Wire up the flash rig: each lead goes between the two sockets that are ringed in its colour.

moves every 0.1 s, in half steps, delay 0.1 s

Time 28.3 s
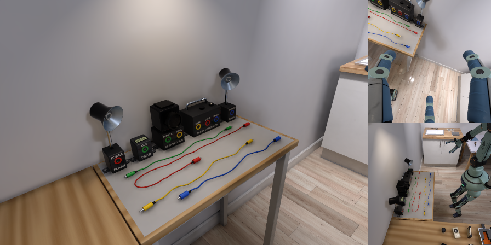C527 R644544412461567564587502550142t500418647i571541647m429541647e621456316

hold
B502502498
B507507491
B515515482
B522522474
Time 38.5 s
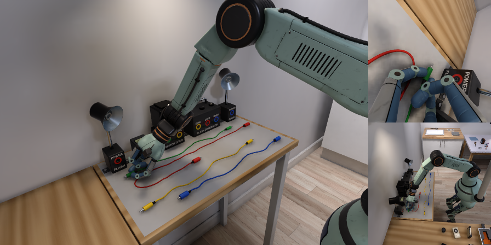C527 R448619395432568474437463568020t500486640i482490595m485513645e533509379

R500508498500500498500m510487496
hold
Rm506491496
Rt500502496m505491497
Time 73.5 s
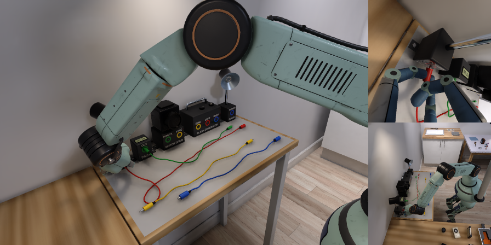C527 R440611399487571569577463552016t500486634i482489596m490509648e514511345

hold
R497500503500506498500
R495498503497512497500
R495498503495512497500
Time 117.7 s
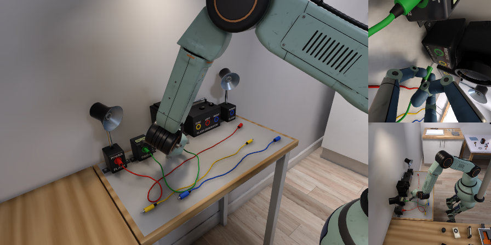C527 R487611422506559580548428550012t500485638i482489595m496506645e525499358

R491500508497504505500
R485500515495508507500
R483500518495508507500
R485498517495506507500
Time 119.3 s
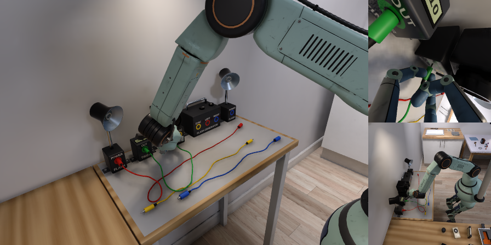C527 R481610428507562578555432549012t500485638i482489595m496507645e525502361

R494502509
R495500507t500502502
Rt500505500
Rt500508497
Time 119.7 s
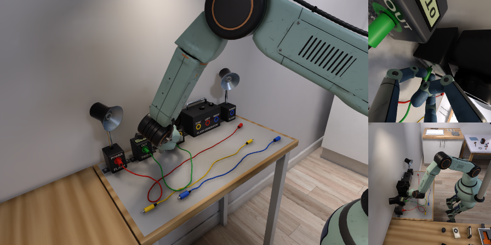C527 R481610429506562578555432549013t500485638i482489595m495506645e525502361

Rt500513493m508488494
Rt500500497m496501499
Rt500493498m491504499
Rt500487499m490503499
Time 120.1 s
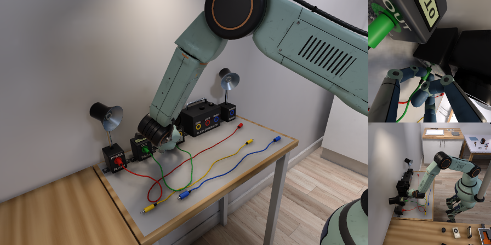C527 R481610429506562578555432549013t500484639i482489595m494505645e525502361

Rt500487499m490503499
Rt500498501m488506501
Rt500505501m491506502
Rt500507502m495504503
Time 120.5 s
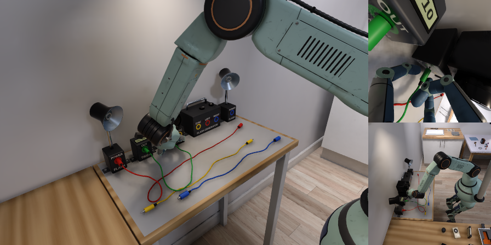C527 R480610430506562578555432549030t500473638i482489595m480510645e525502361

hold
Rt500502501
hold
hold
R504496491512492508500
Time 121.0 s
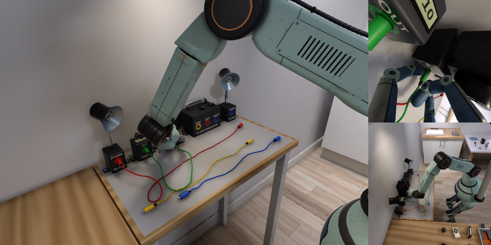C527 R480610430506562578555432549029t500479640i482489595m477513647e525502361

R510492481522482518500
R513492475526474527500
R515492474525472531500
R513492477522470534500
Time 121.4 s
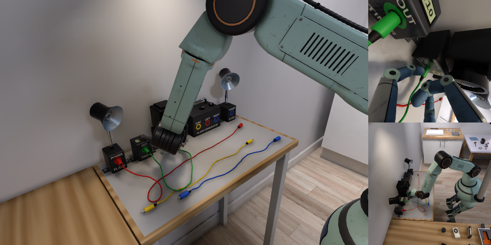C527 R482608426486548587558433546029t500479640i482489595m477513647e526500360

R512492479520470535500
R512494479516468535500
R510494481512468536500
R511496485509472533500
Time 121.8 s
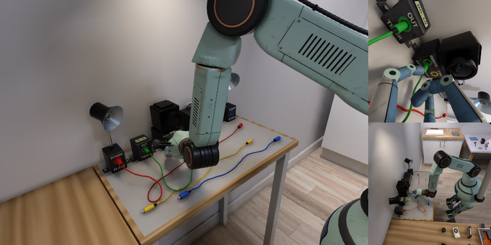C527 R484606421456529585563442552029t500479640i482489595m477513647e527503366

R508496488506478527500
R505498493503486516500
hold
hold
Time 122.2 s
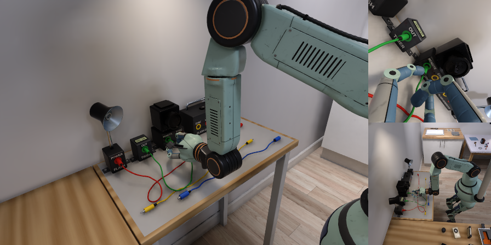C527 R485605419441518579564451559029t500479640i482489595m477513647e528507370

hold
Rt500504500i503502512m502499500
Ri507504516
Rt500503500i508505517
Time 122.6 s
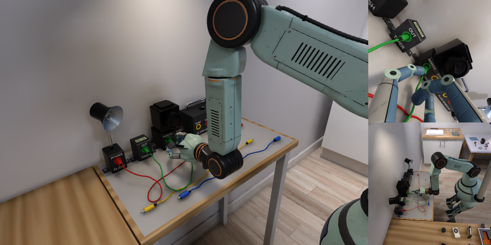C527 R485605419441518579564451559025t500482640i485491604m478513647e527507370

Ri510506516
Ri511507515
Ri512507515
Ri514508514
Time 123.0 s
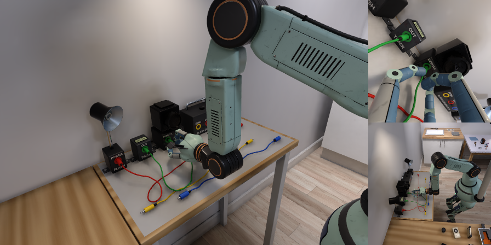C527 R485605419441518579564451559015t500483640i495497621m479512647e527507370

Ri514508512
Ri512507510
Ri509505508
Ri507504507
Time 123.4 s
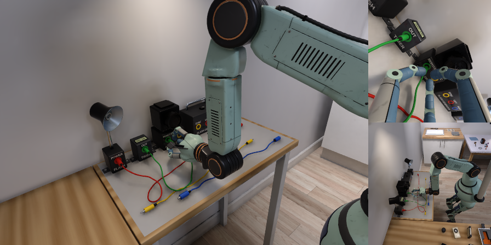C527 R485605419441518579564451559020t500483640i512507637m479512647e527507370

Rt500497502i506503506
R500504502t500496506i507504507m505497499
R508526507t500494506m505497500
R513546512t500498504i501501504m505497500
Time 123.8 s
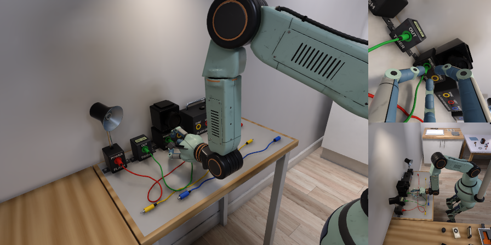C527 R485606419441518579564451559026t500480644i519511645m481511647e527507370

R510540510500500502500t500503501i498499501m504498500
R503518503t500505500i496498500m505497500
R500504500t500505500i495497500m505497500
Rt500505500m505497500
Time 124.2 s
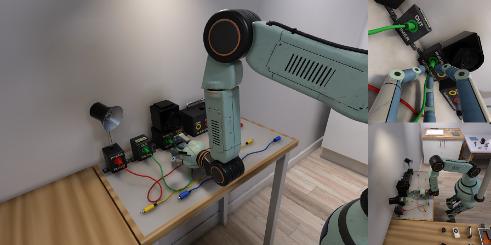C527 R487613421441517579564451559019t500482647i517510647m487507647e526515374

Rt500505500i496498500m505497500
Rt500505500i495497500m505497500
Rt500505500i495497500m505497500
Rt500505500i495497500m506497500
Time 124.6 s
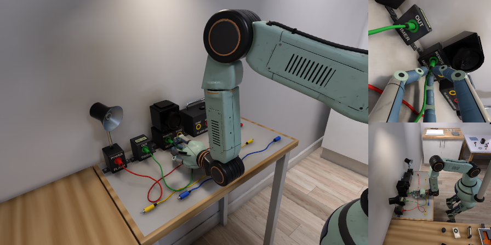C527 R487613421441517579564451559006t500489647i512507647m492504647e526515374

R498500502t500505500i495497500m506497500
Rt500506500i495497500m506497499
R497498505t500506499i495497499m502499498
R495496505t500502499i493496499
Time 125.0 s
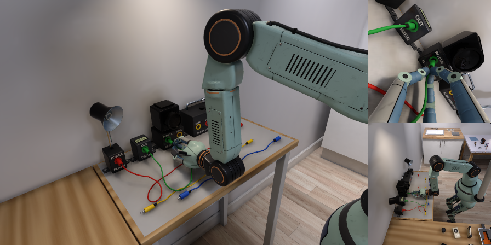C527 R487613421441517579564451559001t500492648i508505648m494504649e526515374

R493494508t500504498i496498498m505497497
R492494510t500516491i482490488m520488487
R490496512t500528482i469483473m533481472
R489496515t500535473i461478459m540476457
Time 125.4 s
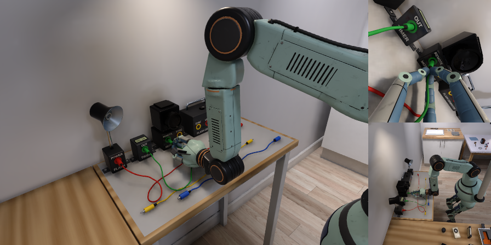C527 R486612421441517579564451559000t500494647i508502647m495502647e526514374

R487498517m540478458
R487500517t500532475i463480462m538478460
R487500517
R484498520
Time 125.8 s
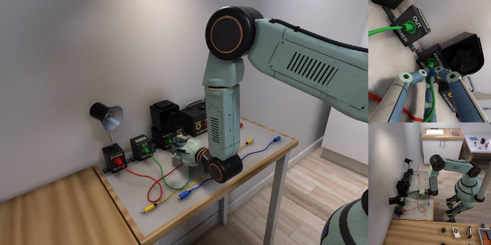C527 R486612422441518579564451559000t500494646i507502646m497503647e527514374

R486498519i463480463
R486498519t500530478i465481467m535478464
Rt500527482i468483473m532480470
Rt500523485i472486478m528482475
Rt500519488i476488483m524485481
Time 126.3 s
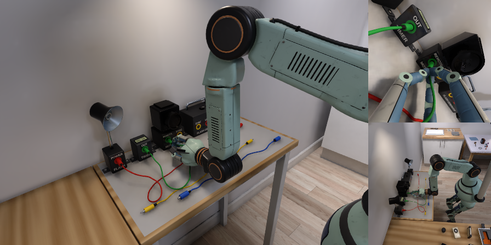C527 R486612422441518579564451559000t500494647i507502646m497503647e527514374

R486498521t500520488m525484480
R487496523t500521487i475487482m526484479
R487496525t500522486i474487480m527483477
Rt500523485i473486479m528483476
R488498519i472486478m528482475
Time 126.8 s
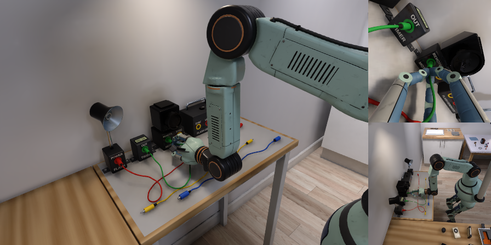C527 R486611424441518579564451559000t500494646i507502646m497503647e527513375

Rt500524484i471485477m529482474
Rt500525484m530481473
Rt500525483i470484475m531481472
hold
R488500513t500517489i478489484m522486481
R491500508t500500496i495499495m503497494
R495500505t500489500i508507501m489505499
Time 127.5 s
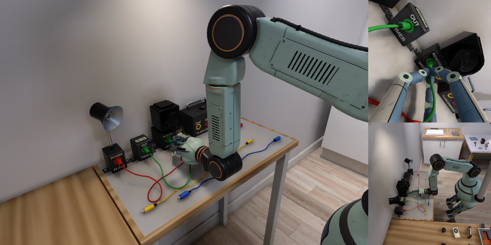C527 R486611424441518579564451559000t500494646i507502645m497503647e527513375

R500498500t500487501i510508502m486507501
R514486487498504498500t500487502i511509503m485507502
R530472477492510493500i506504501m493503501
R542458495483524487500t500499500i502501500m498501500
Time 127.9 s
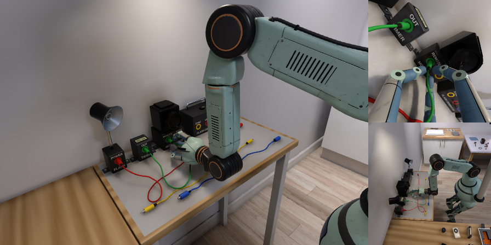C527 R488610422443519580565451558023t500480647i516510646m483510647e528509373

R548450523474538485500t500502500
R556458541473546487500i499499500m501500500
R564470552473550489500
R570480559474552491500
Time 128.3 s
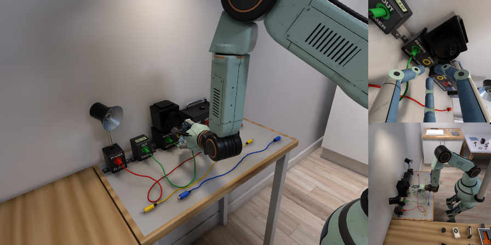C527 R500601427468538587575454547023t500481647i517510646m483510646e537491366

R573486562474552495500
R575492564477552499500
R575496564482554500500
R575500564484554501500
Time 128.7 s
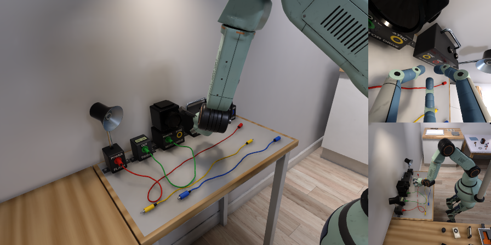C527 R514599439498552585586458528022t500481647i516509646m483510646e543486368

R575504564486552503500
R579508565489554504500
R577514563489554504500
R574526560487554507500
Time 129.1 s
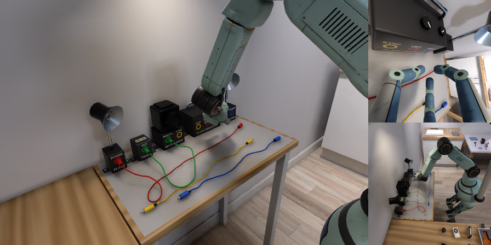C527 R532600452528561574592462496022t500481647i516509646m483510646e547488375

R567534555486550509500
R550540542488540509500
R532538526490528508500
R515522511493514506500
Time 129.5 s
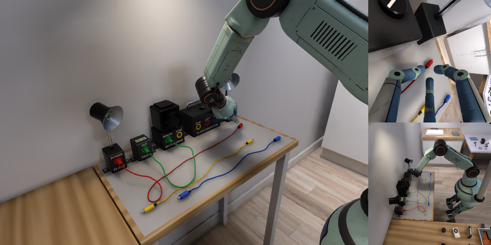C527 R547607463548570553588465467022t500481647i516509646m483510646e550496385

R505506503498504502500
hold
hold
Rt500496500i491495500m495502500
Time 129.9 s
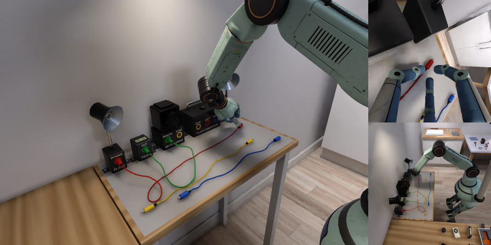C527 R549610465549573548586466463022t500481647i516509646m483510646e551499388

Ri482490489
Rt500497500i482490489m496502500
Ri483490487
Ri485491485
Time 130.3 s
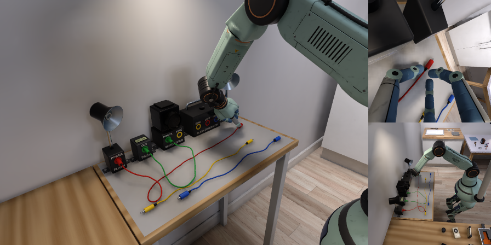C527 R549610465549573548587466463016t500477647i502501639m479512646e551499388

Ri486492485
Ri489494486
Ri493496488
Ri496498490
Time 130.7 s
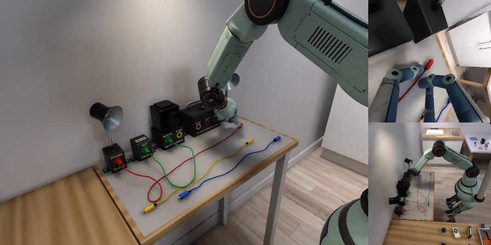C527 R549610465549573548587466463027t500477647i485491623m479512647e551499388

Ri498499491
Ri499499492
Rt500503498i499500492
Rt500486500i501500493
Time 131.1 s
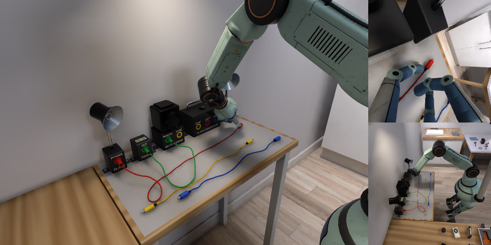C527 R549610465549573548587466463030t500477647i481489609m479512647e551499388

Rt500491498i500500492
Rt500508496i500500492
Rt500515495i500500492
Rt500513496
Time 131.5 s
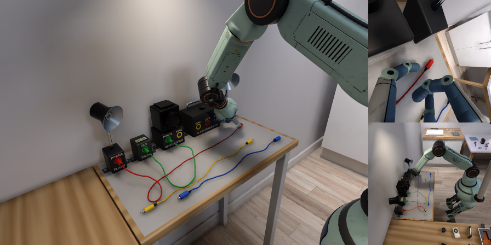C527 R549610465549573548587466463033t500472644i481489601m479512647e551499388

hold
Ri501500499
hold
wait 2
R515506515500502500500
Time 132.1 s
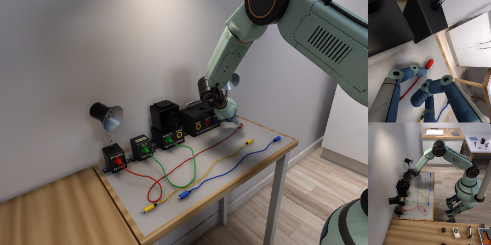C527 R549610465549573548587466463024t500485641i482489595m479512647e551499388

R531512528498502500500
R533528532498502500500
R526540525
R513540514
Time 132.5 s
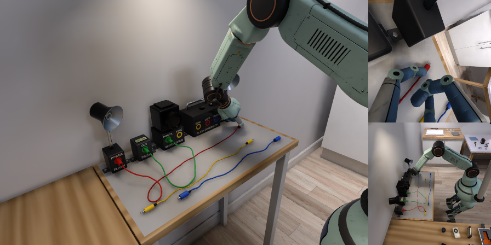C527 R554614470550573546586466462024t500485641i482489596m479512647e553504393

R505532503
R502518500500500500500
Rm496499502
Rm490498504
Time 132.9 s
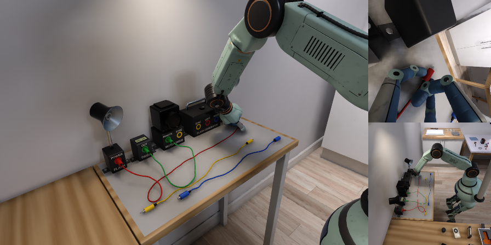C527 R555620471550573546586466462022t500485641i482489596m484513645e553507394

Rm486497504
Rm503489501
R500506502m510487497
Rm509487497
Rt500501499
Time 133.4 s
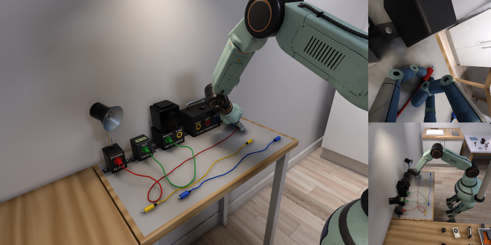C527 R556620471550573546586466462017t500484641i482489596m489508645e553507394

Rt500502497m505490497
Rt500501497m506490497
Rt500502496m506489496
Rt500504496m506489496
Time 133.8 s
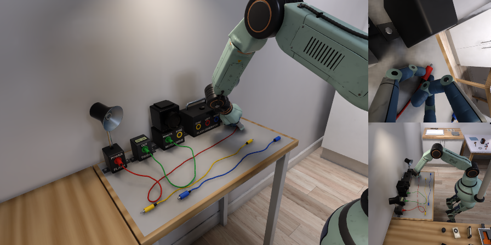C527 R556620471550573546586466462017t500481640i482489596m492506645e553507394

Rt500508495m506489496
Rt500512493m507489495
hold
hold
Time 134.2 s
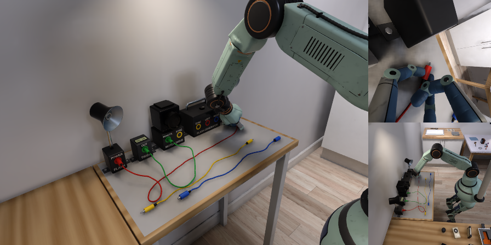C527 R555620471550573546586466462016t500482638i482489596m493506646e552507394

Rt500506500
R500496500t500510498
R497474497500498500500t500514495
R492448493502494498500t500516491
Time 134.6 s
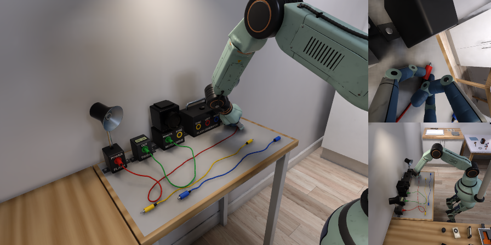C527 R555619471550573546586466462015t500484640i482489596m493507646e553505393

R483424487503486497500t500514492
R473412479503478495500t500511493
R464424467507466492500
R458448458509454492500
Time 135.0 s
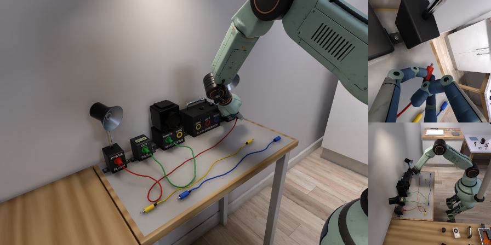C527 R552605468546571553589465470015t500486639i482489596m492509647e554495387

R455474452507446494500
R455494452503444497500
R452508457498444500500
R452516465492444502500
